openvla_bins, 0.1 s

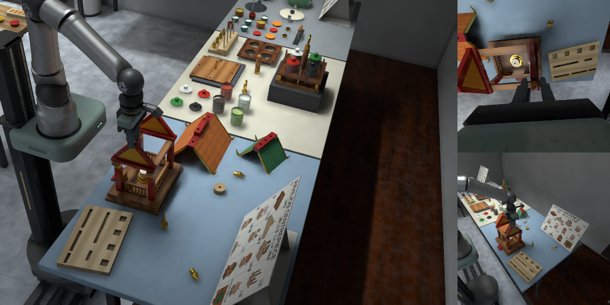R -301 -36 1511, -10 74 66, -28 62 -73, 26. Base. Camera 2149, 10 -74 -66

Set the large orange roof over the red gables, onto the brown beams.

131 117 123 127 131 131 59 128 128 128
